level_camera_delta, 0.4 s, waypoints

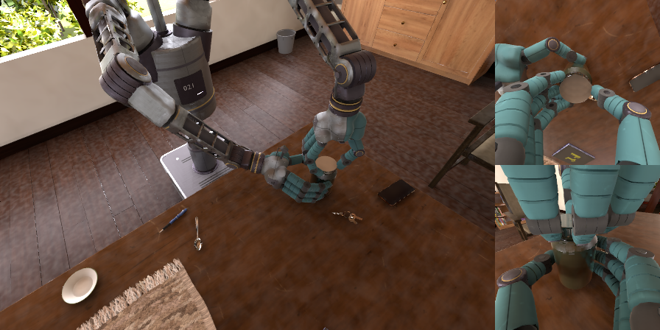R 225 745 574, 95 21 -22, -23 0 -97, 80, tips 0 -61 232, 37 45 235, 0 48 235, -37 47 234. L 236 652 574, -2 100 0, 100 2 -7, 69, tips 0 45 231, 37 -39 233, 0 -52 235, -37 -32 232. Camera 812, -6 74 67, 100 8 0

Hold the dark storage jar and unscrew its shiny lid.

R499501499501500499485t500526495i500487496m500487497r500485497 L502502504501404499485t500479494i500510497m500523496r500502499
